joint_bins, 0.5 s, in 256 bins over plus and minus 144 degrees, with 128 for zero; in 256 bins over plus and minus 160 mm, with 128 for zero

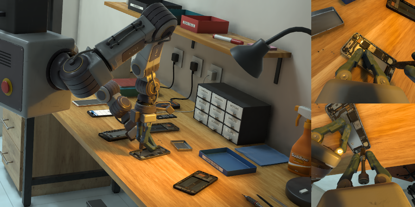R joints 131 18 26 118 33 -16 12, 350 -191 72, 0 -1 -100, -29 -96 1, 12. L joints 84 -9 54 65 5 -2 99, 421 -180 15, 20 -74 -64, -96 -27 0, 0. Torso joints 403. Base. Camera -850 -1219 688, 74 61 -30, 66 -75 11

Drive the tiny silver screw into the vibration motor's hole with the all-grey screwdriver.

125 132 134 128 135 129 182 0 128 128 128 128 128 128 128 0 128 128 128 128
